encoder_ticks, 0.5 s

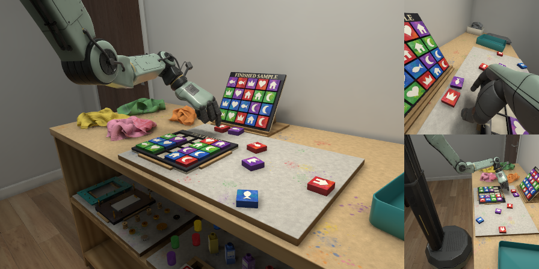R joints -23 24 67 -41 -89 125, 679 89 75, 40 2 -92, -7 -100 -5, 33, tips 20 20 148, 19 92 150, 8 52 90, -13 48 79. Torso joints 798. Base. Camera -26 -542 348, 68 65 -33, 68 -73 -5
1788,2318,2810,1586,1037,3472,33,20,20,148,19,92,150,8,52,90,-13,48,79,798,0,0,2048

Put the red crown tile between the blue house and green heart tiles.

1797,2418,2598,1517,1145,3597,33,20,20,148,19,92,150,8,52,89,-13,48,79,798,0,0,2048
